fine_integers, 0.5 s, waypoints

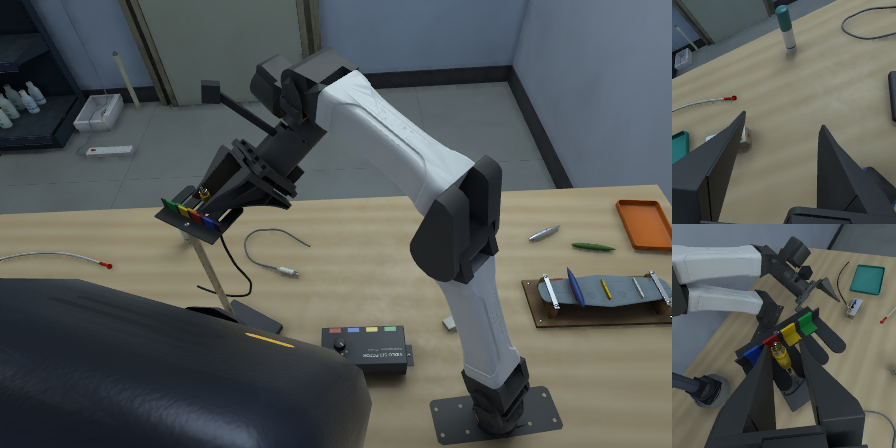R 278 87 345, -39 77 -51, 89 46 0, 30. L 282 327 118, 82 -21 -53, -47 -78 -42, 75. Camera -151 -69 759, 65 -2 -76, -11 -99 -6
27848,8741,34500,-11310,-18566,-6475,2985,28214,32743,11799,-24492,9934,-14507,7500

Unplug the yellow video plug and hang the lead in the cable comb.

29903,6086,35411,-11786,-18170,-6934,2991,28214,32742,11799,-24493,9934,-14507,7500
